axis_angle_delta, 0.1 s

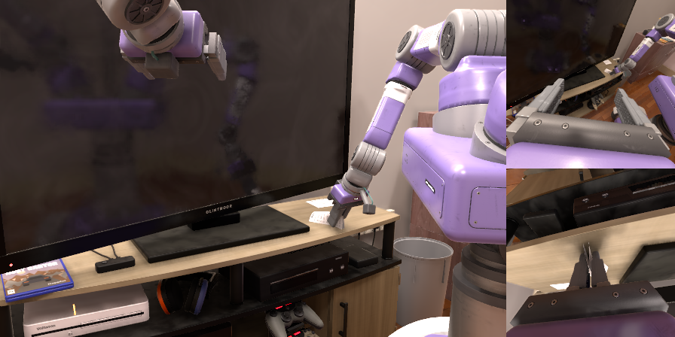R 266 -508 491, 33 -38 -87, 75 66 0, 10. L 500 98 909, 3 -93 -37, -100 -2 -1, 94. Camera 298 763 911, 15 -97 -21, -99 -15 0

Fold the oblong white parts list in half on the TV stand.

right position: 0.0 0.0 0.0; rotation: 0.47 -0.86 0.18 0.1; gripper: 4.4
